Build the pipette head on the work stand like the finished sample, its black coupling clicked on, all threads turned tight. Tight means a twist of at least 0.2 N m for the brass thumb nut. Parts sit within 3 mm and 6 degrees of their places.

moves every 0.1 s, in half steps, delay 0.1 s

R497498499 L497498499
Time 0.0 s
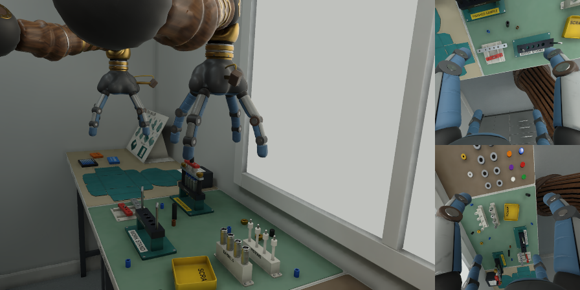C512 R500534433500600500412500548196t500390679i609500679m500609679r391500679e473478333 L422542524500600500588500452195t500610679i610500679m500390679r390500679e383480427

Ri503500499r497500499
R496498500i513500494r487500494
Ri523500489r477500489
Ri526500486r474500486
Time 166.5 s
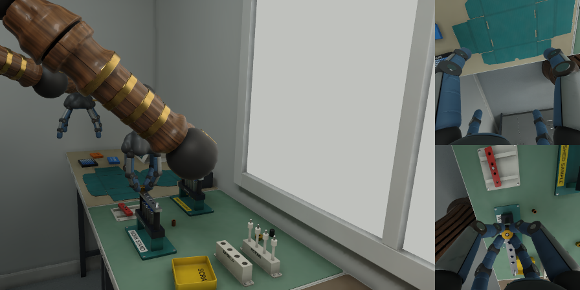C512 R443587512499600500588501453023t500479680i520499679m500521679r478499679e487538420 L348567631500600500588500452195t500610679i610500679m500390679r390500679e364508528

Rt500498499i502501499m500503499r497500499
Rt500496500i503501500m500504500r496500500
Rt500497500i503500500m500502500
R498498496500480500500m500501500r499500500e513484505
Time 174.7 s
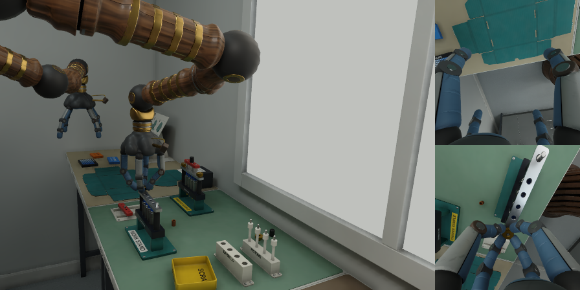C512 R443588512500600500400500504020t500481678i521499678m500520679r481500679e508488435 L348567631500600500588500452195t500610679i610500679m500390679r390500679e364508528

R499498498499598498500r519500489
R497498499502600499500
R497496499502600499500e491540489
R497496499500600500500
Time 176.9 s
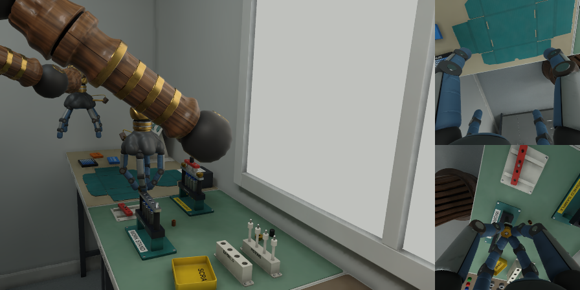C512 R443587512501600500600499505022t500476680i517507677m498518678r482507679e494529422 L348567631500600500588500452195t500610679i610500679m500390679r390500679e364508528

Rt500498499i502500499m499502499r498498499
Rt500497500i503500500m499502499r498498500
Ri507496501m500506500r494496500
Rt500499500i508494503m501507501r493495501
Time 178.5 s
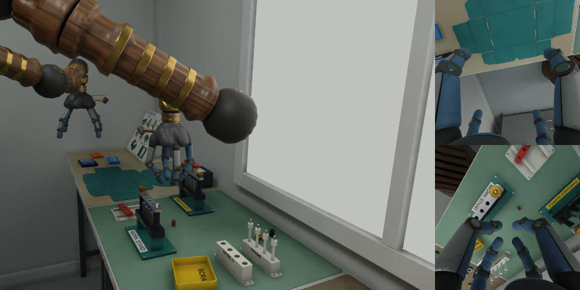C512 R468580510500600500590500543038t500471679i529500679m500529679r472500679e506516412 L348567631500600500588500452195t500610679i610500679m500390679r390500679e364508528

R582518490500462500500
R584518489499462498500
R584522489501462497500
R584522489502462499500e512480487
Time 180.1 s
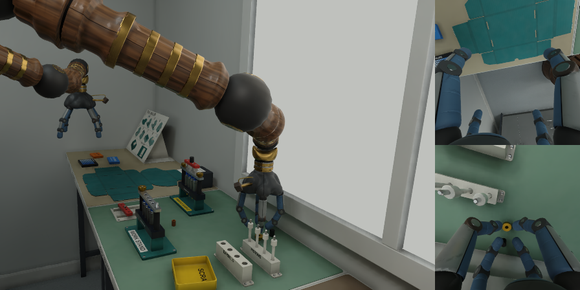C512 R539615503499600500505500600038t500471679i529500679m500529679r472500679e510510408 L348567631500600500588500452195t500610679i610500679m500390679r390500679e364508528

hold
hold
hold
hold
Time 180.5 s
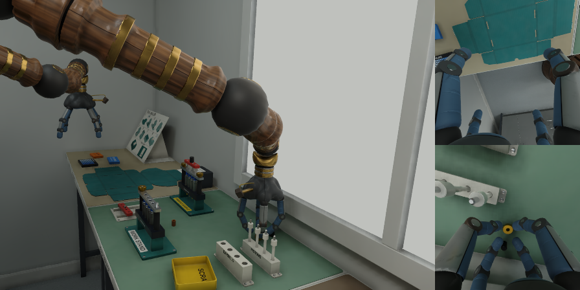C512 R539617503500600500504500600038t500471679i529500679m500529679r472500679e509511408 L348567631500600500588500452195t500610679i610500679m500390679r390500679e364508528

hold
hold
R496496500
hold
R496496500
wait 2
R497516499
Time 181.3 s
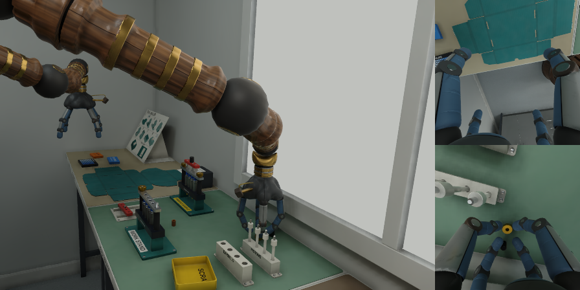C512 R539617503500600500504500600038t500471679i529500679m500529679r472500679e509511408 L348567631500600500588500452195t500610679i610500679m500390679r390500679e364508528

R495532498
R495524498
R497506499
R497498499
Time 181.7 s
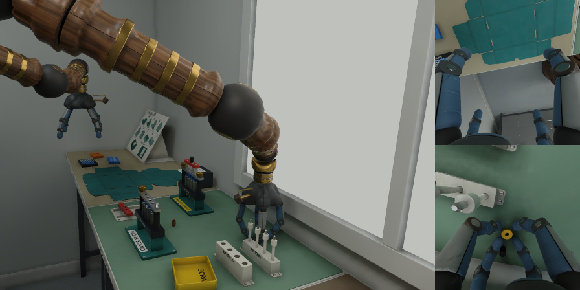C512 R539622503500600500504500600038t500471679i529500679m500529679r472500679e508514410 L348567631500600500588500452195t500610679i610500679m500390679r390500679e364508528

hold
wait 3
Rt500504500i497500500m500498500r503500500
Rt500506500i495500500m500496500r505500500
Rt500506500i494500500m500496500
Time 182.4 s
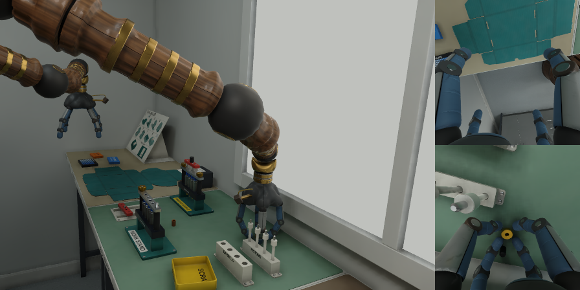C512 R539622503500600500504500600037t500472679i528500679m500529679r472500679e508514410 L348567631500600500588500452195t500610679i610500679m500390679r390500679e364508528

Rt500506500i494500500m500495500r505500500
Rt500506500i494500500m500495500r505500500
Rt500506500i494500500m500495500r505500500
Ri494500500m500495500r503500500
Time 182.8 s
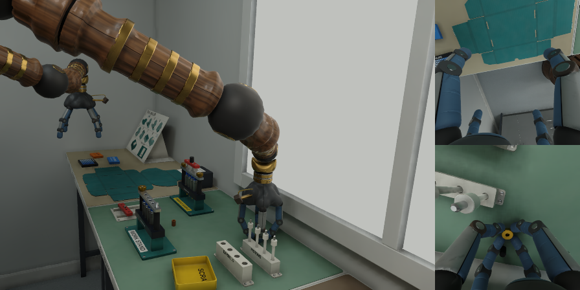C512 R539622503500600500504500600025t500480680i522500679m500524679r477500679e508514410 L348567631500600500588500452195t500610679i610500679m500390679r390500679e364508528

Rt500504498i495500497m500495498r505499497
Rt500508495i488500493m500489494r512499493
R497500497500498500500t500513492i483500489m501483489r519500489
R497494499t500513492i482500489m501482489
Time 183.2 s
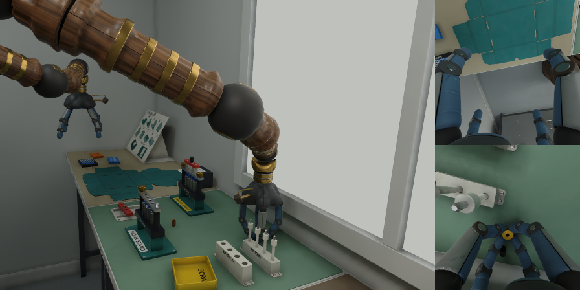C512 R539622503500600500504500600021t500481680i519500679m500522679r479500679e508514410 L348567631500600500588500452195t500610679i610500679m500390679r390500679e364508528

R495470498i483499490m501483490
R492444497499498498500e515472494
R477420492500490500500e523460482
R459406489500482500500e523458471
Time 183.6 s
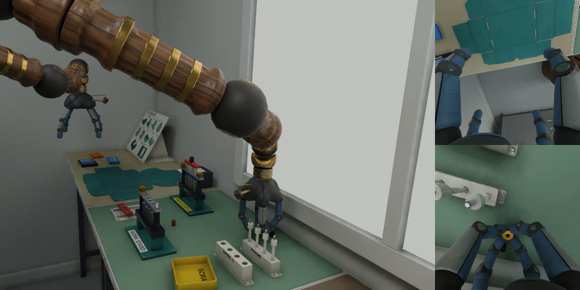C512 R538617503501600500503500600020t500482679i519500679m500521678r479500679e510511407 L348567631500600500588500452195t500610679i610500679m500390679r390500679e364508528

R440410481500474500500e521462466
R426424476498466501500e518464469
R419440475499462503500
R417452476499462503500
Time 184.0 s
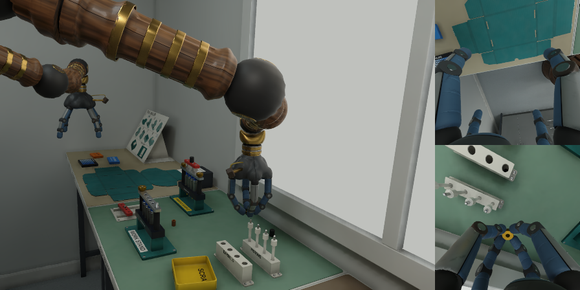C512 R526598499501600500484500599020t500482679i519500679m500521678r479500679e515502397 L348567631500600500588500452195t500610679i610500679m500390679r390500679e364508528

R417462476499462503500
R419468475498462501500
R419472475498460501500e505484496
R417476476499460503500e504484500
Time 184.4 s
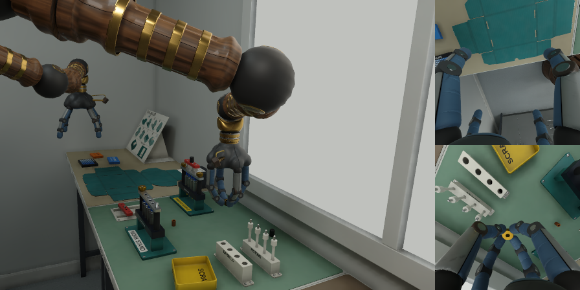C512 R507589493501600501453500588020t500482679i519500679m500521678r479500679e517497390 L348567631500600500588500452195t500610679i610500679m500390679r390500679e364508528

R417478476499462503500e503488503
R417480476498462501500e504488505
R419480475498462501500e504486509
R419482475499462503500
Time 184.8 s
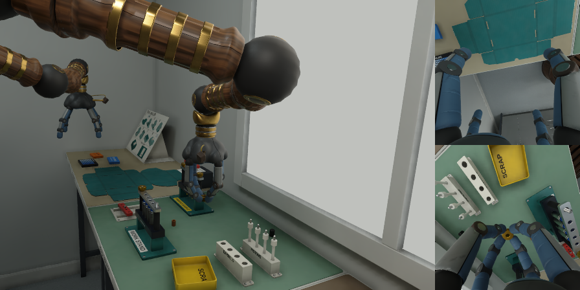C512 R492585488501600500432500573020t500482679i519500679m500521678r479500679e518494389 L348567631500600500588500452195t500610679i610500679m500390679r390500679e364508528

R417484476499462503500
R417484476498462501500
R419486475498462501500
R423490475498464501500
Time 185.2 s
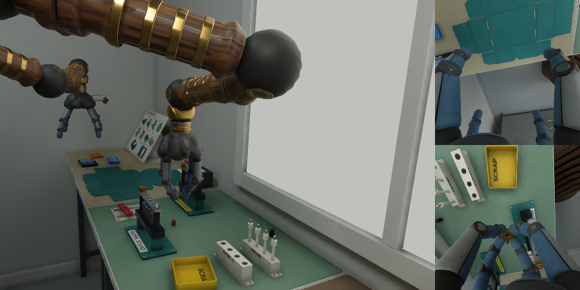C512 R474581482501600500414501550020t500482679i519500679m500521678r479500679e519492390 L348567631500600500588500452195t500610679i610500679m500390679r390500679e364508528

R440500481500472500500
R461508488501482502500
R477506492499490503500
hold
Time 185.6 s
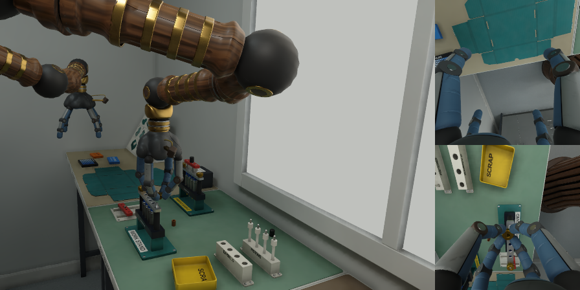C512 R461582478501600500405501531020t500482679i519500679m500521678r479500679e519492393 L348567631500600500588500452195t500610679i610500679m500390679r390500679e364508528

Rt499511494i484498491r518501490
R497500499
hold
R497498499
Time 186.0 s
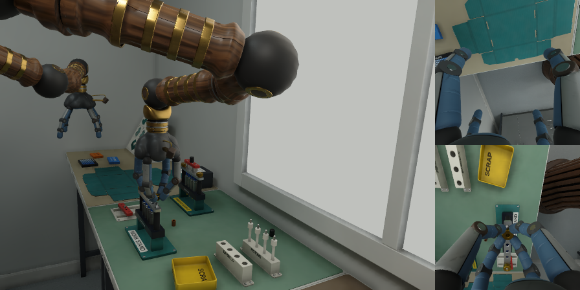C512 R460582478500600500404500529020t500482679i519500679m500521678r480501679e518492394 L348567631500600500588500452195t500610679i610500679m500390679r390500679e364508528

R497498499
R499508498
R499518498e499504507
R500520500
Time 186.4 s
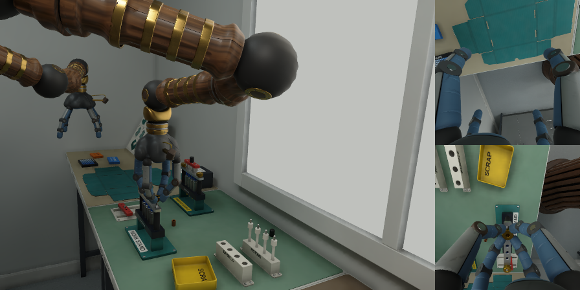C512 R460584478500600500404500529020t500482679i519500679m500521678r480501678e518493394 L348567631500600500588500452195t500610679i610500679m500390679r390500679e364508528

R498518501
R497512499
hold
Ri483500491m499484492
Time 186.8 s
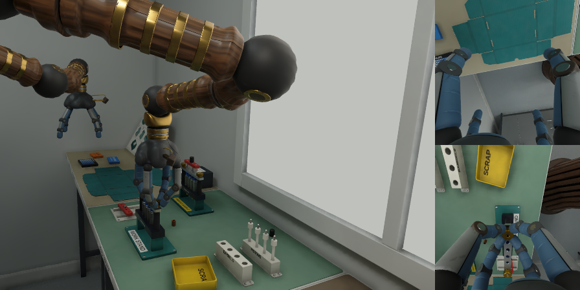C512 R461587478500600500404500529020t500482679i519499679m500521678r480501678e518494394 L348567631500600500588500452195t500610679i610500679m500390679r390500679e364508528

hold
R497502499502508499500
R497502499502544499500
R497502499500582500500
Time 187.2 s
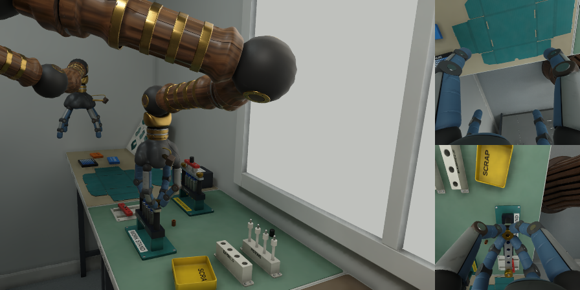C512 R461587478500600500407500536020t500482679i519500679m500521678r480501678e518494394 L348567631500600500588500452195t500610679i610500679m500390679r390500679e364508528

R497502499500600500500
R497502499500602500500
R498502501500602500500e473562487
R498502501499604498500i483500490m499483491r517499491
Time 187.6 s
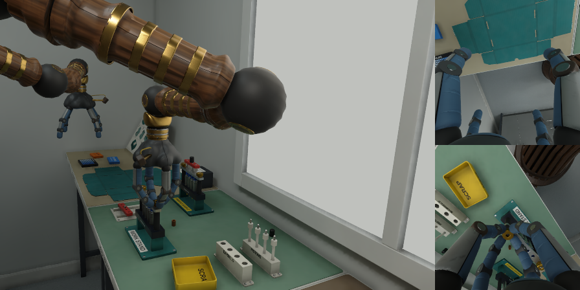C512 R460587478500600500463500593020t500482679i519499679m501521678r480501678e512510388 L348567631500600500588500452195t500610679i610500679m500390679r390500679e363507528

R498502501501604497500
R498502501502602499500
R498502501502602499500e459568491
R500500500500604500500
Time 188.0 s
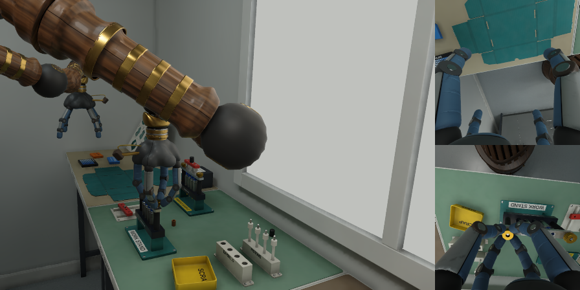C512 R460587478500600500539500592020t500482679i519499678m500521678r480500678e504525384 L348567631500600500588500452195t500610679i610500679m500390679r390500679e363507528

R500500500500604500500
R500502500499602498500e447568498
R500500500499602498500
R500500500501604497500
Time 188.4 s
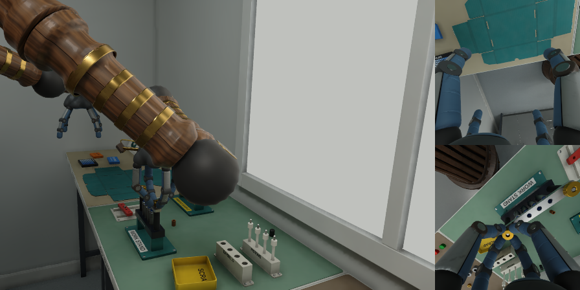C512 R460587478499600500592501539020t500481679i519499678m500521678r480500678e492540382 L348567631500600500588500452195t500610679i610500679m500390679r390500679e363507528

R499500498501604497500e432564504
R499500498499602498500t500509495i487501493m499488494r513500493
R499500498499598498500t500503498i495500498m500496498r504500498e450542510
R499500498501592497500t500499500i501500500m500501500r499500500e481516508
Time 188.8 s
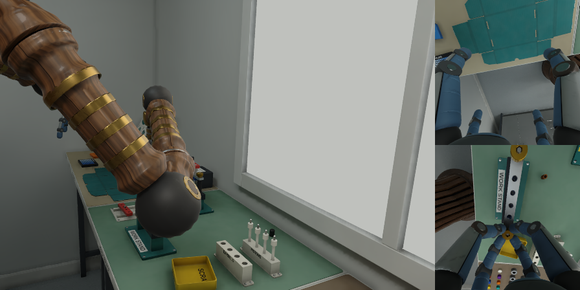C512 R460587478500600500593500464021t500481679i519500679m500521678r480500678e478553382 L348567631500600500588500452195t500610679i610500679m500390679r390500679e363507528

R499500498501560497500t500499500i501500500m500501500r499500500e500502504
R498500496500524500500t500498500i502500500m500502500r498500500
R498500496500504500500t500498500i502500500m500502500r498500500
R499500498t500496500i504500500m500504500r496500500
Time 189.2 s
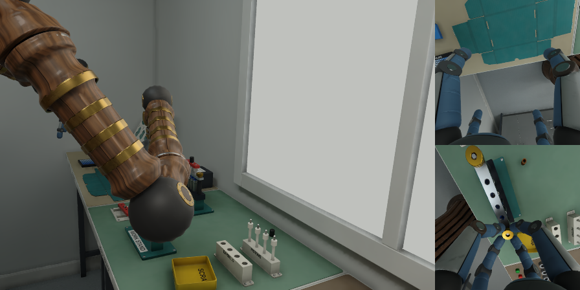C512 R460587478500600500579500439025t500478679i522499679m500523678r477500679e478554382 L348567631500600500588500452195t500610679i610500679m500390679r390500679e364507528

Rm500502500r498500500
Rt500497500m499500500
Ri501501500m500499500
R498500496m500500501r499500500
Rm500501500
